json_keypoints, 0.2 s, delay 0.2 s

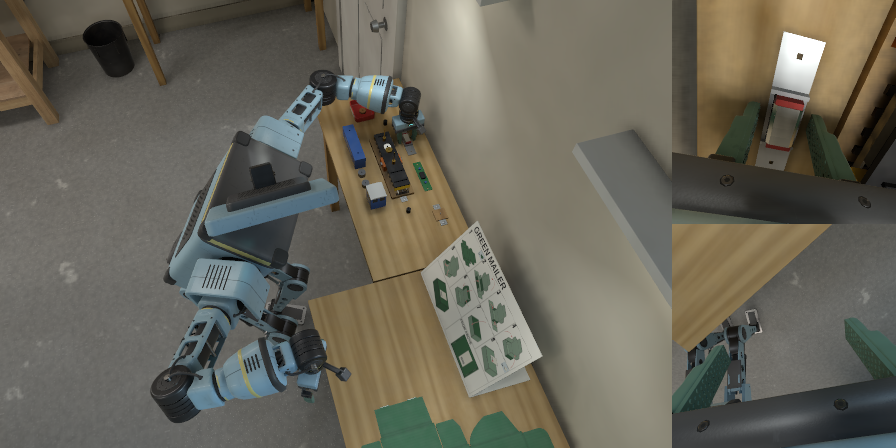R 349 -421 270, 0 0 -100, 0 -100 0, 110. L 461 592 15, 1 0 -100, -89 -45 -1, 46. Base. Camera 535 -773 1645, -14 50 -86, 98 20 -4
{"right": {"points": [349.4, -421.2, 389.7, 349.3, -356.1, 269.8, 349.4, -486.1, 269.6]}, "left": {"points": [460.6, 591.9, 134.6, 432.1, 577.5, 14.3, 490.8, 607.2, 14.8]}, "base": [0.0, 0.0, 0.000]}

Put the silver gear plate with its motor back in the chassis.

{"right": {"points": [349.4, -421.3, 389.7, 349.2, -356.2, 269.8, 349.3, -486.2, 269.6]}, "left": {"points": [460.4, 591.9, 134.1, 449.9, 586.5, 14.0, 473.0, 598.1, 14.2]}, "base": [0.0, 0.1, 0.000]}
